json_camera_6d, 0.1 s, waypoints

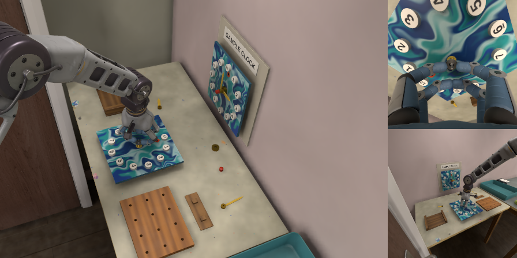R -172 29 1153, -5 58 82, -97 -21 10, 14, tips 19 -16 131, 18 14 131, -18 5 130, -18 -7 130. Base. Camera 1723, 7 -68 -73
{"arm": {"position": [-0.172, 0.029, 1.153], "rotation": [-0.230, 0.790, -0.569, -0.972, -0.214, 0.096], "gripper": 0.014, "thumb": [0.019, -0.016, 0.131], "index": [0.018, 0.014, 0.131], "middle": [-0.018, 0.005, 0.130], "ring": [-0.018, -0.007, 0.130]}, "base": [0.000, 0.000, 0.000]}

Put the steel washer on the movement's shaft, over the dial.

{"arm": {"position": [-0.173, 0.036, 1.161], "rotation": [-0.225, 0.795, -0.563, -0.973, -0.215, 0.086], "gripper": 0.000, "thumb": [0.019, -0.011, 0.129], "index": [0.018, 0.009, 0.128], "middle": [-0.018, 0.001, 0.128], "ring": [-0.018, -0.003, 0.128]}, "base": [0.000, 0.000, 0.000]}
